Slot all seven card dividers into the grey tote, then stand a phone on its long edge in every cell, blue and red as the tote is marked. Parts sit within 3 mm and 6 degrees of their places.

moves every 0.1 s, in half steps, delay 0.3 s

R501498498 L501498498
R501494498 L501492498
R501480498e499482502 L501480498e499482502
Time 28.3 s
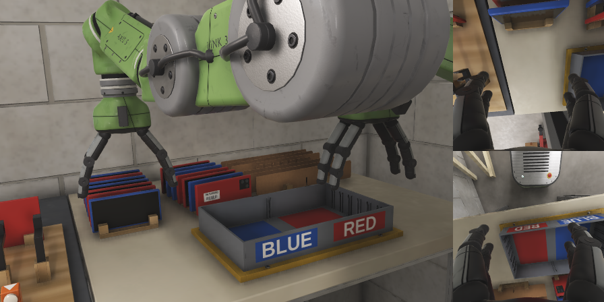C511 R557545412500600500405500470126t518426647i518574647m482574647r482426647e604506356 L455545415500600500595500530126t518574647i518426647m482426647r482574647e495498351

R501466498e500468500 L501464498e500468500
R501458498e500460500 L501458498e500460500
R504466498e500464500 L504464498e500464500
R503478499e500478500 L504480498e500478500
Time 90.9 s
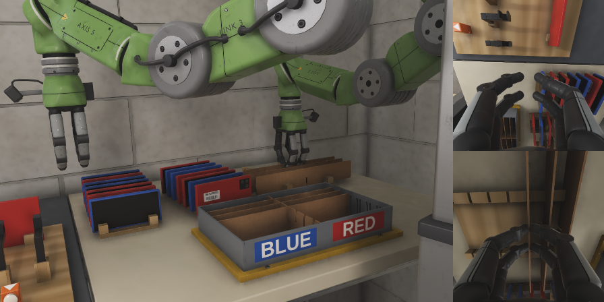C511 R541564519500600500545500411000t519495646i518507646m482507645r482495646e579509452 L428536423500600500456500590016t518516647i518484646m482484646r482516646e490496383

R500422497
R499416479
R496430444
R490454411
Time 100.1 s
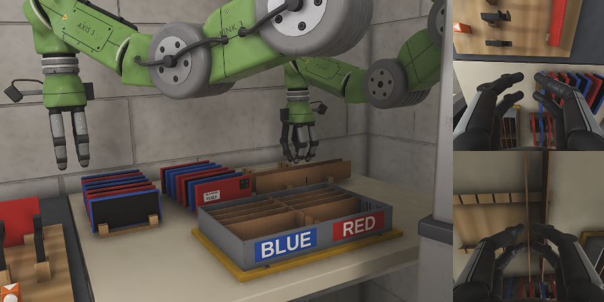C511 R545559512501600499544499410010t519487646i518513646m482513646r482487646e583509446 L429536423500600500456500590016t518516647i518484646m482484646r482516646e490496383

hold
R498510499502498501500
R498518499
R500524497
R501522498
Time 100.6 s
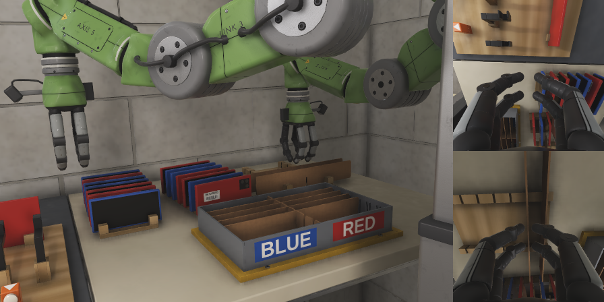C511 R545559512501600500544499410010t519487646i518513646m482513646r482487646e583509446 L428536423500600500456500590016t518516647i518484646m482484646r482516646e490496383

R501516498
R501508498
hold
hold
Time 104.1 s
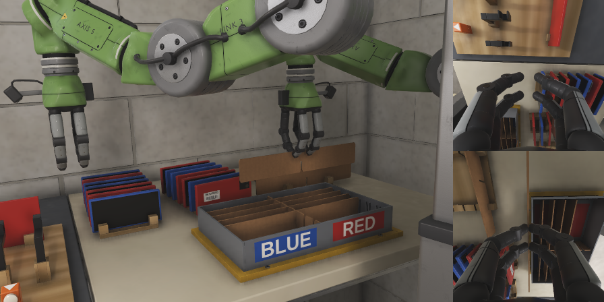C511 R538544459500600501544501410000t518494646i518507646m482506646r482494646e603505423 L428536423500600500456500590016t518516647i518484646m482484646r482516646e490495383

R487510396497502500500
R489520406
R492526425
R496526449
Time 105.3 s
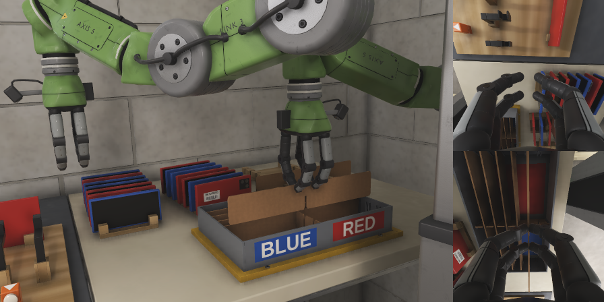C511 R533551422500600500543500410000t518494646i518507646m482506646r482494646e606512430 L428536423500600500456500590016t518516647i518484646m482484646r482516646e490495383

R501502498500498500500
R501506498
R501508498500498500500
R501510498
R501510498
R501510498
R503512500
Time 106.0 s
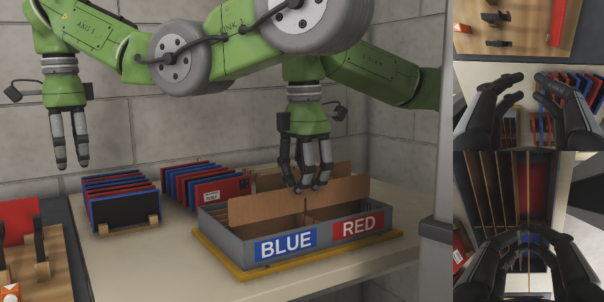C511 R533552422500600500544500410000t518494646i518507646m482506646r482494646e605513430 L428536423500600500456500590016t518516647i518484646m482484646r482516646e490495383

R503512500
R502510497
R501510498
R503512500
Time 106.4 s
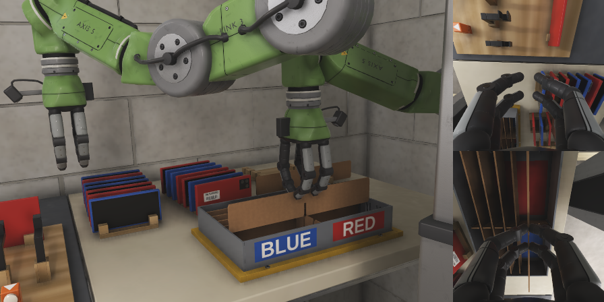C511 R533555422500600500544500410000t518494646i518507646m482506646r482494646e606514430 L428536423500600500456500590016t518516647i518484646m482484646r482516646e490495383

R503512500502500501500
R501510498
R501510498503500500500
R502510497
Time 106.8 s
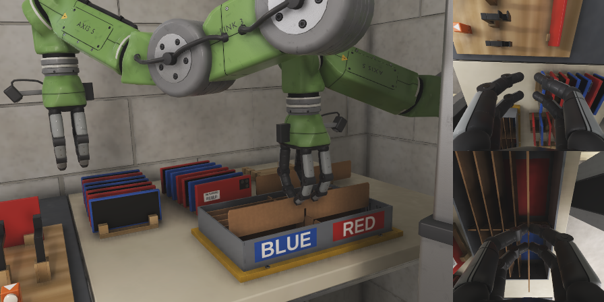C511 R533557422500600500544500410000t518494646i518507646m482506646r482494646e606515430 L428536423500600500456500590016t518516647i518484646m482484646r482516646e490495383

R503512500503500500500
R503512500503500502500
R501510498
R502510497503500502500
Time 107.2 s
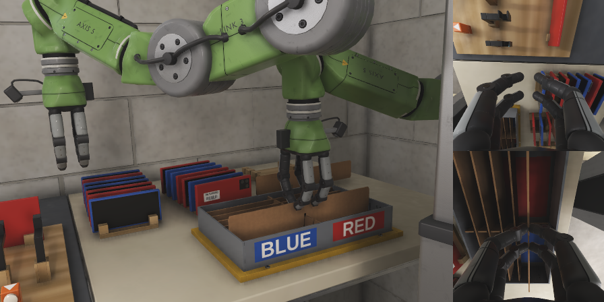C511 R533560422500600502544501410000t518494646i518507646m482506646r482494646e606517430 L428536423500600500456500590016t518516647i518484646m482484646r482516646e490495383

R503510500
R503512500
R501512498502500501500
R501512498
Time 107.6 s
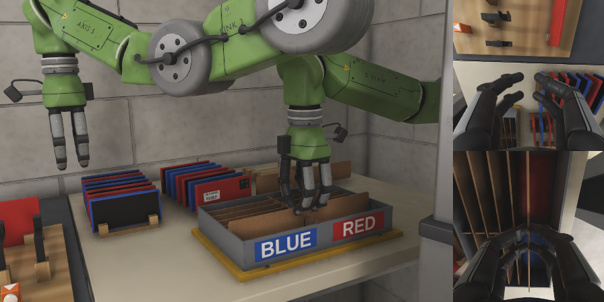C511 R533562422499600504544504410000t518494646i518507646m482506646r482494646e607518430 L428536423500600500456500590016t518516647i518484646m482484646r482516646e490495383

R501510498
R501508498502500501500
R503506500
hold
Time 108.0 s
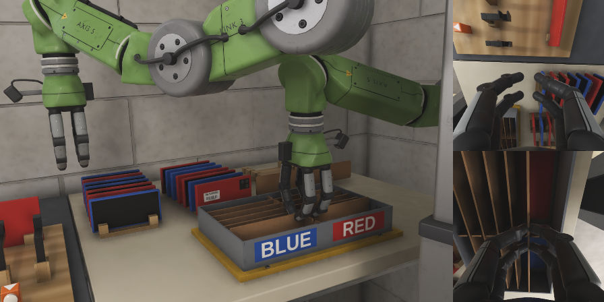C511 R533564422499600505545505411000t518494646i518507646m482506646r482494646e608518431 L428536423500600500456500590016t518516647i518484646m482484646r482516646e490495383

hold
Rt500520489i500473484m500472483r500526484
Rt500509496i500487494m500487494r500513494
Rt500499500i500500501m500500501r500500501
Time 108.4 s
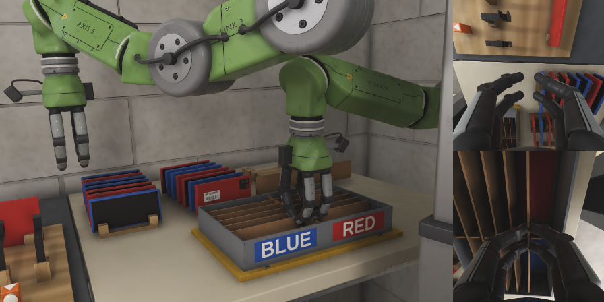C511 R533566422498600505545505411000t518494646i518507646m482506646r482493646e608519431 L428536423500600500456500590016t518516647i518484646m482484646r482516646e490495383

Ri500501500m500501500r500499500
Rt500499499i500501499m500501499r500499499
R501500498t500499499i500502499m500502499r500499499
Rt500497500i500503500m500503500r500497500
Rt500497500i500503500m500504500r500497500
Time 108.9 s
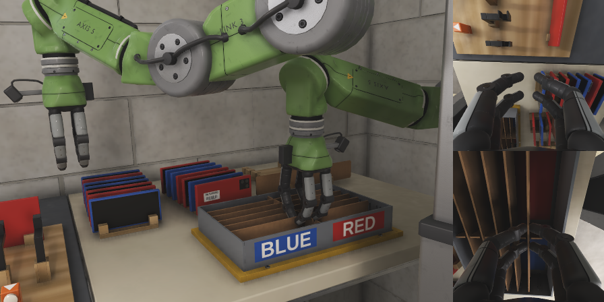C511 R533566422498600505544505411001t518492647i518509646m482508647r482491647e608519431 L428536423500600500456500590016t518516647i518484646m482484646r482516646e490495383

Ri500502500
Rt500498500m500502500
Rt500499500
R503494500
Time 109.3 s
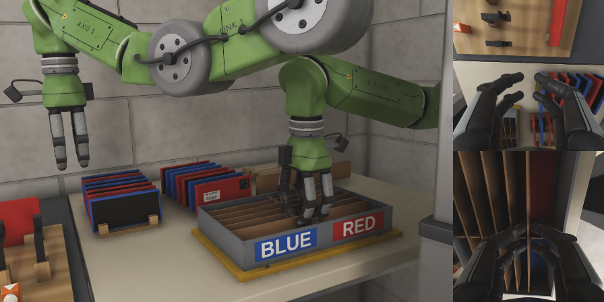C511 R532566422498600505545505411007t518489646i518512646m482512646r482489646e608519431 L428536423500600500456500590016t518516647i518484646m482484646r482516646e490495383

R503488500
R501478498
R501466498i500501501r500499501
R505462516t500499501
R511464541
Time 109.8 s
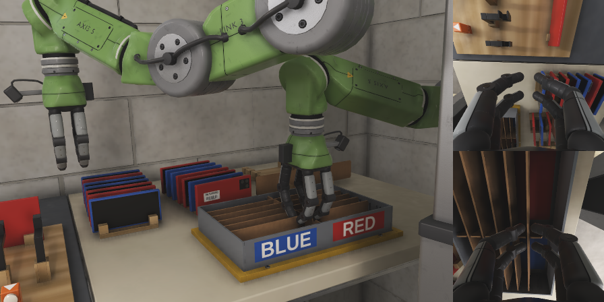C511 R533564422498600505544505411008t518488646i518512646m482512646r482488646e608518431 L428536423500600500456500590016t518516647i518484646m482484646r482516646e490495383

R517474569
R520488589500500497500
R521498600500500497500
R523500601
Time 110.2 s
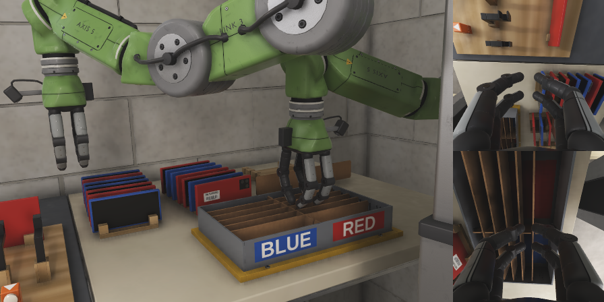C511 R534556428498600505545505411010t518487647i518513647m482512646r482487647e609515429 L428536423500600500456500590016t518516647i518484646m482484646r482516646e490495383

R524500602500500500500
R524498602
R523498601501500498500
R523500601501500498500
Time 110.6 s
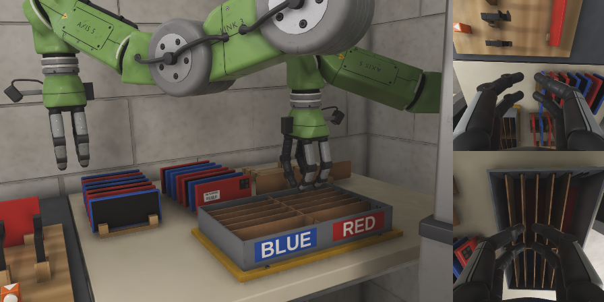C511 R538556449499600503545503411011t518487647i518513647m482512646r482487647e608513422 L428536423500600500456500590016t518516647i518484646m482484646r482516646e490495383

R522500603
R523500604500500500500
R523500604
R523502601501500498500
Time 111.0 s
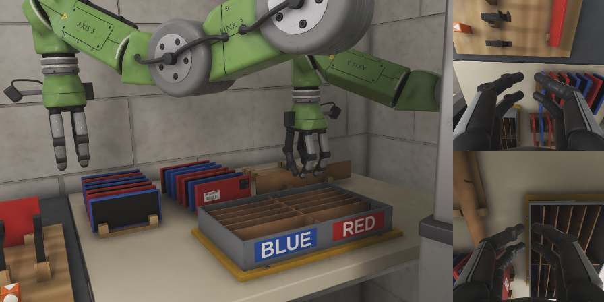C511 R542556467499600502545502411011t518487647i518513647m482512646r482487647e602513422 L428536423500600500456500590016t518516647i518484646m482484646r482516646e490495383

R520504592500500497500
R518504582
R514504564
R510504546
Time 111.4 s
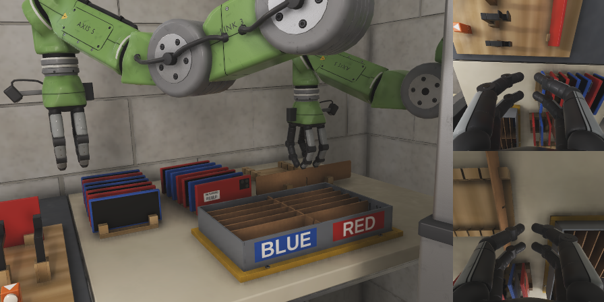C511 R546556491500600500545500411010t518487647i518513647m482512646r482487647e590512432 L428536423500600500456500590016t518516647i518484646m482484646r482516646e490495383

R506502525
R504500508
R503500500
hold
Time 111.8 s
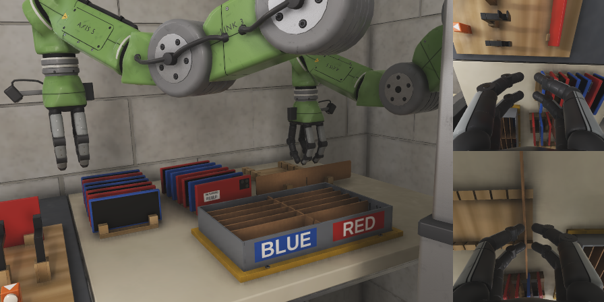C511 R549557504500600500545499411010t518487647i518513647m482512646r482487647e587511439 L428536423500600500456500590016t518516647i518484646m482484646r482516646e490495383

hold
hold
hold
R500512500
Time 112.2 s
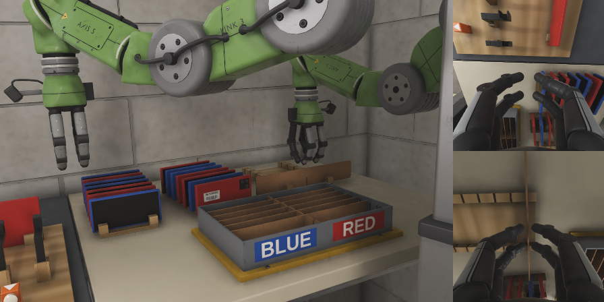C511 R549558504500600500545500411010t518487647i518513647m482512646r482487647e587511439 L429536423500600500456500590016t518516647i518484646m482484646r482516646e490495383

R497524500
R498528499
R501522498
R501516498
R501508498
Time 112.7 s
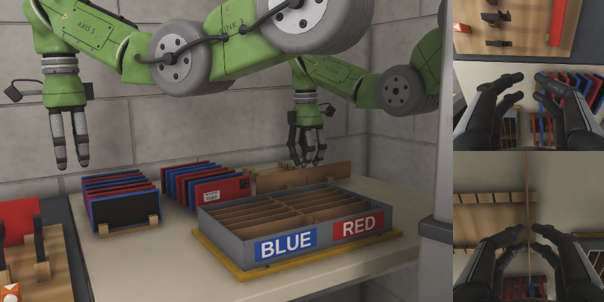C511 R549561504501600500545500411010t518487647i518513647m482512646r482487647e587513439 L428536423500600500456500590016t518516647i518484646m482484646r482516646e490495383

hold
R503500500
hold
hold
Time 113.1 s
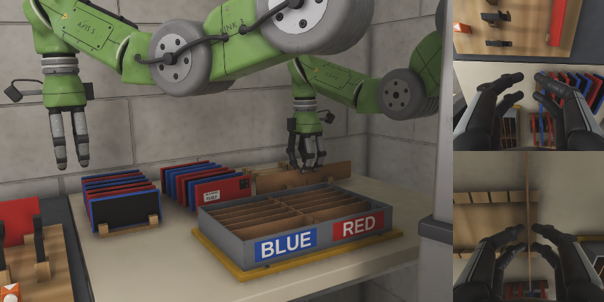C511 R549564504501600500545500411010t518487647i518513647m482512646r482487647e587514438 L428536423500600500456500590016t518516647i518484646m482484646r482516646e490495383

Rt500504500i500497500m500498501r500504500
Rt500506500i500495500m500496501r500506500
Rt500506500i500494500r500506500
Rt500506500i500494500m500494500r500506500
Rt500502499i500498499m500497499r500502499
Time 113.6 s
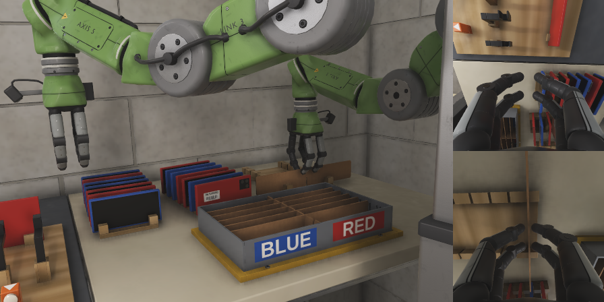C511 R549564504500600500545500411005t518490647i518511647m482511647r482490647e587514438 L428536423500600500456500590016t518516647i518484646m482484646r482516646e490495383

Rt500509495i500486493m500486493r500514493
R501498498t500517490i500475485m500475485r500525485
R501484498t500522487i500469480m500469480r500531480
R501464498
R501436498m500471482
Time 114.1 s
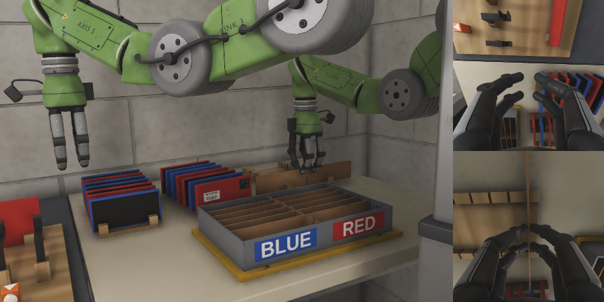C511 R549564504500600500545500411000t518493647i518508647m482508647r482493647e587514438 L428536423500600500456500590016t518516647i518484646m482484646r482516646e490495383

R501418493
R495422464499502502500
R490440431
R488466407
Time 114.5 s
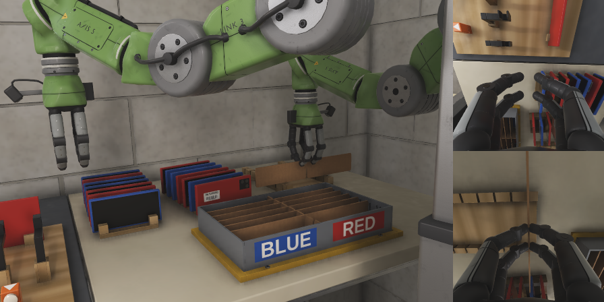C511 R549555504500600501545501411000t518494646i518507646m482507646r482494646e586509439 L428536423500600500456500590016t518516647i518484646m482484646r482516646e490495383

R485486395
R484498389498500499500
R484502389
R484504389
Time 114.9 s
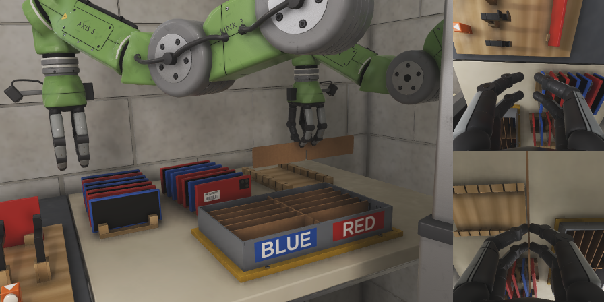C511 R546544490499600501544501410000t518494646i518507646m482507646r482494646e592506429 L428536423500600500456500590016t518516647i518484646m482484646r482516646e490495383

R484502389
R484502389497502500500
R484502389
R484502389
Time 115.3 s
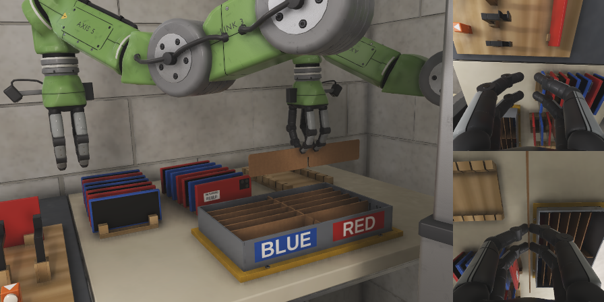C511 R543544467500600501544501410000t518494646i518507646m482507646r482494646e602507422 L428536423500600500456500590016t518516647i518484646m482484646r482516646e490495383

R486502388
R486502388
R485504392
R487514402
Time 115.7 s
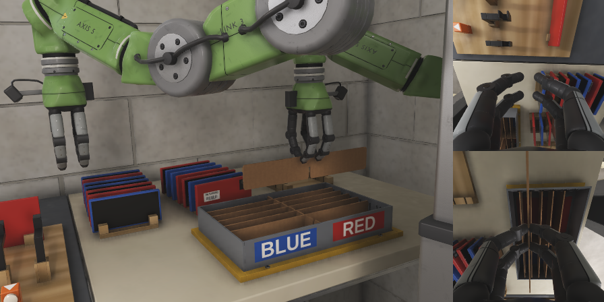C511 R539544444500600501543501410000t518494646i518507646m482507646r482494646e609509425 L428536423500600500456500590016t518516647i518484646m482484646r482516646e490495383

R489524416497502500500
R494528439
R497524462
R499514482
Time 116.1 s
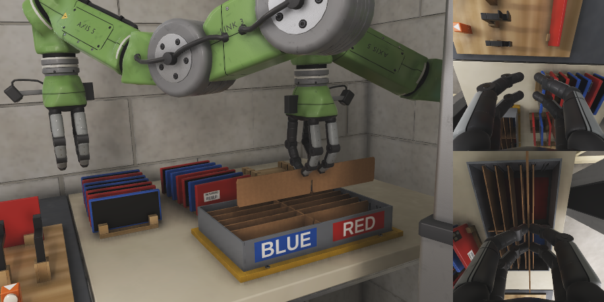C511 R536546423500600501543501410000t518494646i518507646m482507646r482494646e607512430 L428536423500600500456500590016t518516647i518484646m482484646r482516646e490495383

hold
hold
hold
hold
